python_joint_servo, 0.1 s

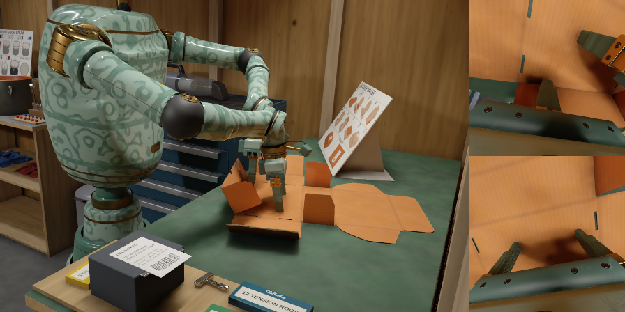R joints 75 18 -88 81 88 -91 89, 537 -69 16, 18 1 -98, 6 -100 0, 109. L joints 91 20 -111 97 101 -68 102, 440 28 28, 0 -18 -98, 7 -98 18, 0. Torso joints 328. Base. Camera 636 -1110 450, -21 93 -29, 97 23 3
right.servo_j([1.313, 0.321, -1.542, 1.411, 1.530, -1.591, 1.554])
right.gripper.move(0.109)
left.servo_j([1.587, 0.347, -1.931, 1.693, 1.770, -1.188, 1.781])
left.gripper.move(0.000)
torso.move(0.328)
base.move(0.000, 0.000, 0.000)

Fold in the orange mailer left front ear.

right.servo_j([1.303, 0.319, -1.545, 1.400, 1.525, -1.581, 1.541])
right.gripper.move(0.110)
left.servo_j([1.585, 0.349, -1.929, 1.689, 1.776, -1.188, 1.771])
